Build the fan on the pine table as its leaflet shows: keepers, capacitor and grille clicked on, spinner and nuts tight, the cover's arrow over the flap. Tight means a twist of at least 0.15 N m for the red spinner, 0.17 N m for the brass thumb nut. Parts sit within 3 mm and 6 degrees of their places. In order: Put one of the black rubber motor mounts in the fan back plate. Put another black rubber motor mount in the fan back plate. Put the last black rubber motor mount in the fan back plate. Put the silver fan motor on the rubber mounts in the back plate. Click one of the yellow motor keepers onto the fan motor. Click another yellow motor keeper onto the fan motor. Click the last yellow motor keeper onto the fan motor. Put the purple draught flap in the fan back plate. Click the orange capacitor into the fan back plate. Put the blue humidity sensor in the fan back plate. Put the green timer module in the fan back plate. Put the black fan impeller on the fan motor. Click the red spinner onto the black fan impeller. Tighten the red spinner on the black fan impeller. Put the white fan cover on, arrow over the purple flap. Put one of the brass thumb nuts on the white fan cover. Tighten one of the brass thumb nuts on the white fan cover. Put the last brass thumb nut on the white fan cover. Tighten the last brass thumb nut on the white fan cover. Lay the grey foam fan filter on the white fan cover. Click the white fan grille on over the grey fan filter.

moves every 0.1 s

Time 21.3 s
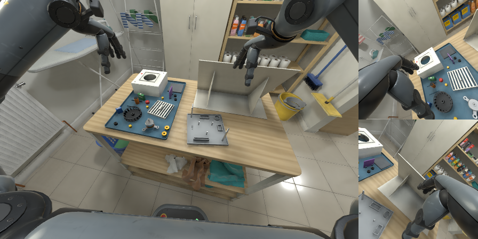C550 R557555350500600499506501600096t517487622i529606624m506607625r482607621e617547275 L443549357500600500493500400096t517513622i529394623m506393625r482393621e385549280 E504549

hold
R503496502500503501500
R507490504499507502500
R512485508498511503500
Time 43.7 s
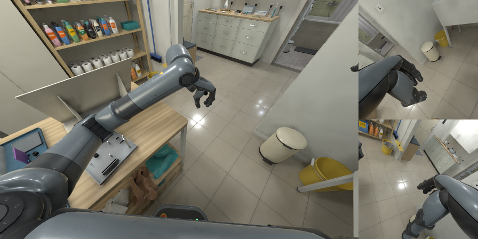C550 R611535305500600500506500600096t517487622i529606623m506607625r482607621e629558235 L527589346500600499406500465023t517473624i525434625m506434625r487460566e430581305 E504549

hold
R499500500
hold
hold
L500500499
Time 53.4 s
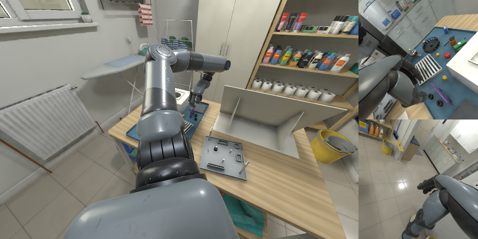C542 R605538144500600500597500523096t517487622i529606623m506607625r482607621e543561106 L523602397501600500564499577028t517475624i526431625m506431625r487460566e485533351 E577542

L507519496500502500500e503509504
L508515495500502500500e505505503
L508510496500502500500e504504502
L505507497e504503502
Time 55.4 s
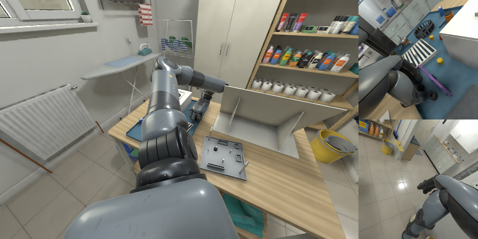C542 R605538144500600500597500523096t517487622i529606623m506607625r482607621e543561106 L526626392499600500567500575027t517475624i525432625m506431625r487460566e488542354 E577542

hold
Lt500495500i499507499m500506499
Lt500496500i499507500m500506500
Lt500496500i499506500m500505500
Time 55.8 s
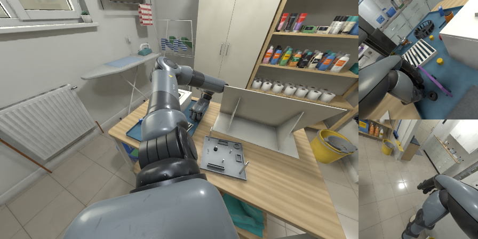C542 R605538144500600500597500523096t517487622i529606623m506607625r482607621e543561106 L526626392499600500567500575013t517469624i525440625m506439625r487460566e488541354 E577542

Lt500501500i500501500m500505500
Lt500497499i500504498m500501499
Lt501492498i500506498m500503498r500500499
Lt501486496i499507498m500504498r500500497
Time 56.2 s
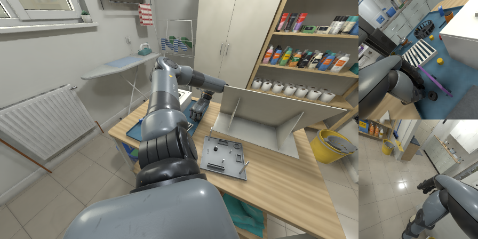C542 R605538144500600500597500523096t517487622i529606623m506607625r482607621e543561106 L526626392499600500567500574011t517469624i524442625m506442624r487459566e488541354 E577542

hold
L500500500i499507498r500500497
Lm500505498r500500497
Li499508497
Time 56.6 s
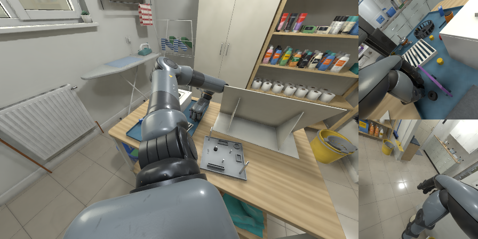C542 R605538144500600500597500523096t517487622i529606623m506607625r482607621e543561106 L526626392499600500567500575009t516467623i524442625m506442625r487459563e488541354 E577542

Lt502488496r500500497
L500499500t502487496r500500497
L500490500
L500478499500499500500m500506497r500499497
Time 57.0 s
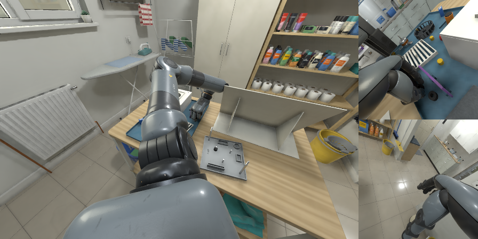C542 R605538144500600500597500523096t517487622i529606623m506607625r482607621e542561106 L526625392499600500567500574009t517467623i524442625m506442625r487459559e487541354 E577542

L498469492500496500500
L495465482500493500500
L494465470500488500500m500505498r500499499
L495468461500484500500
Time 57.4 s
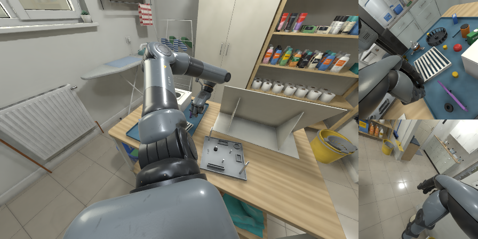C542 R605538144500600500597500523096t517487622i529606623m506607625r482607621e543561106 L525610385500600501558500581009t517467623i524442625m506442624r487458557e482528349 E577542

L499472457499482500500
L503476456499481500500
L507479458499480500500
L511481459499480500500
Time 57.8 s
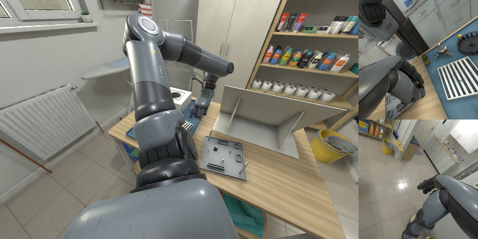C542 R605538144500600500597500523096t517487622i529606623m506607625r482607621e543561106 L526599367500600501533499594009t517467623i524442625m506442624r486458557e476514340 E577542

L514483461499480500500e484489485
L517484462499480500500e480499490
L520487464499481499500e479506495
L523489467499481499500e482509498
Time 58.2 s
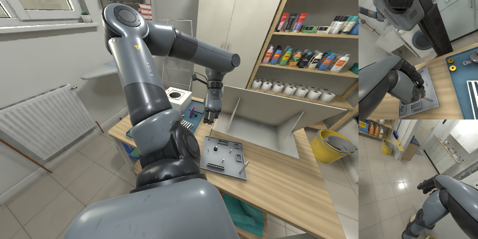C542 R605538144500600500597500523096t517487622i529606623m506607625r482607621e543561106 L532593352499600501508499600009t517467623i524442625m506442624r486458557e468512334 E577542

L527492469499480499500e487511501
L530496471499480500500e492513505
L534501473499481500500e498511508
L536508476499481499500e506508510
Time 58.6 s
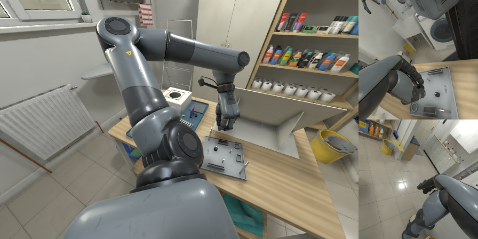C542 R605538144500600500597500523096t517487622i529606623m506607625r482607621e543561106 L546590337499600501475499597009t517467623i524442625m506442624r486458557e465516336 E577542

L537521481500482499500
L535533485500484499500
L527542490499488499500
L517544496500492499500
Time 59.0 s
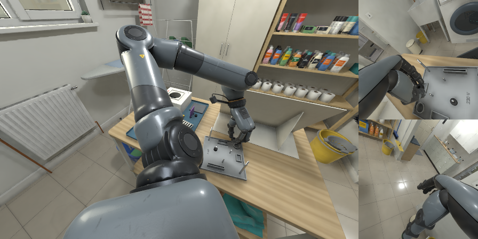C542 R605538144500600500597500523096t517487622i529606623m506607625r482607621e542561106 L560603331498600500454499589009t517467623i524442625m506442624r486458557e472521343 E577542

L508537499
L503526499
L501514499
hold
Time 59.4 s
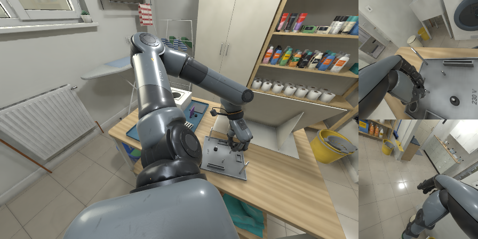C542 R605538144500600500597500523096t517487622i529606623m506607625r482607621e543561106 L562615330499600500451499587009t517467623i524442625m506442624r486458557e477524346 E577542

hold
hold
L500504501498500499500
L500507501496499499500
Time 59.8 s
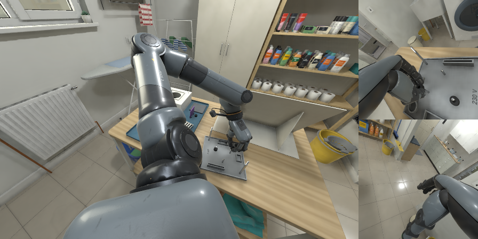C542 R605538144500600500597500523096t517487622i529606623m506607625r482607621e543561106 L562616330500600498451501587009t517467623i524442625m506442624r486458557e477524347 E577542

L500508501
L500507501498500500500
L500506500
L500505500
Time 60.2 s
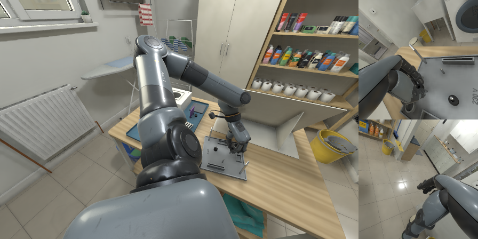C542 R605538144500600500597500523096t517487622i529606623m506607625r482607621e543561106 L562619330500600496451504587009t517467623i524442625m506442624r486458557e478526348 E577542

L499504500
hold
hold
L500502501
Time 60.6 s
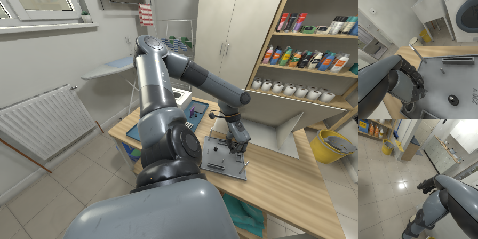C542 R605538144500600500597500523096t517487622i529606623m506607625r482607621e543561106 L562619330500600496450504587009t517467623i524443625m506442624r486458557e479526348 E577542

hold
L499502501
hold
L499502499
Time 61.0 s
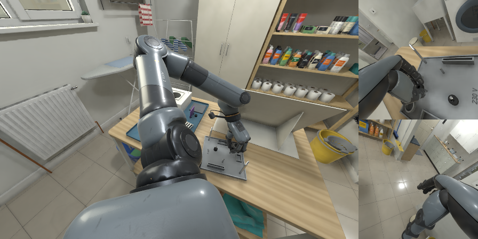C542 R605538144500600500597500523096t517487622i529606623m506607625r482607621e543561106 L562619330500600496450504587009t517467623i524442625m506442624r486458557e478526348 E577542

hold
L500503499
hold
L501502500
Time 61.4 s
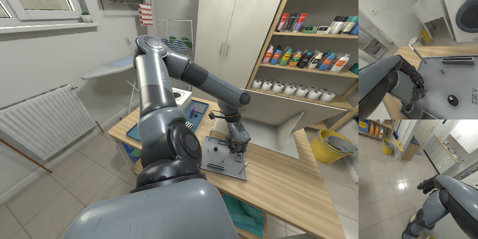C542 R605538144500600500597500523096t517487622i529606623m506607625r482607621e543561106 L562619330500600496450504587009t517467623i524442625m506442624r486458557e479526348 E577542

hold
L501502501
L500503501
hold
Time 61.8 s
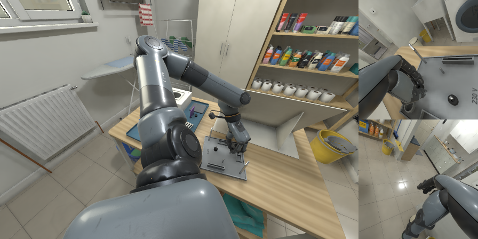C542 R605538144500600500597500523096t517487622i529606623m506607625r482607621e543561106 L562619330500600496450504587009t517467623i524442625m506442624r486458557e479526348 E577542

L500503500
hold
hold
hold
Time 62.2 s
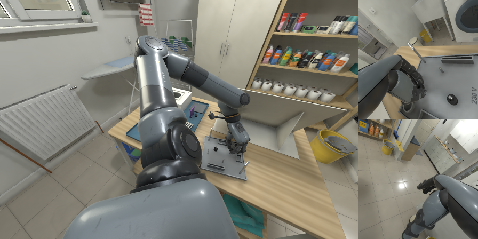C542 R605538144500600500597500523096t517487622i529606623m506607625r482607621e543561106 L562620330500600496451504587009t517467623i524442625m506442624r486458557e479526348 E577542

L500504500
L500509500
L501511500
L501510501
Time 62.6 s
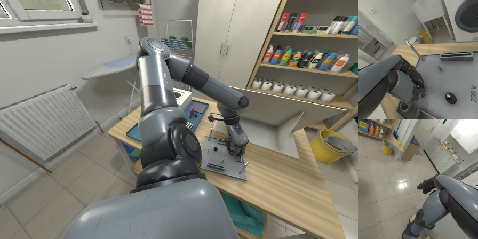C542 R605538144500600500597500523096t517487622i529606623m506607625r482607621e543561106 L562624330500600496451504587009t517467623i524442625m506442624r486458557e480527349 E577542

L500508500
L500506500
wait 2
L500501500
L500500500t501490497i500506498m500503498
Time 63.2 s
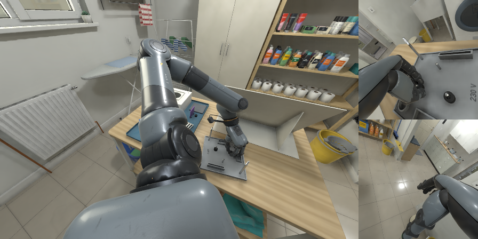C542 R605538144500600500597500523096t517487622i529606623m506607625r482607621e543561106 L562625330500600496451504587009t517467623i524442625m506442624r486458557e481528349 E577542

Lt500497499i500502499m500501499
Lt500501500i500499500m500499500
Lt500501500i500499500m500499500
Lt500501500i500498500m500498500
